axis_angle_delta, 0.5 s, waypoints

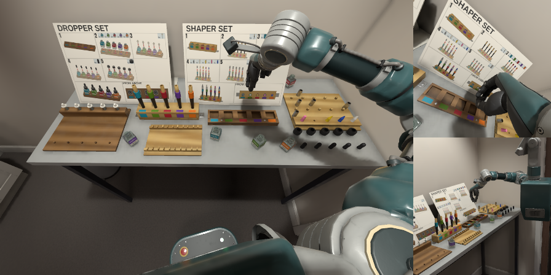R 510 -273 178, 0 0 -100, 94 -35 0, 3, tips 15 38 124, 24 56 126, 6 56 125, -10 42 58, -22 41 52. Base. Camera 121 -23 533, 53 -14 -83, -25 -97 0

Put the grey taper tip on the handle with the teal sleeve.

position: 6.5 19.3 2.7; rotation: 0.78 0.22 0.58 0.1; gripper: 0.0; thumb: 0.1 0.7 -0.2; index: -0.1 -0.4 -0.1; middle: 0.1 -0.3 -0.1; ring: 0.0 -0.1 0.1; little: 0.0 0.0 0.0
base: 0.0 0.0 0.0
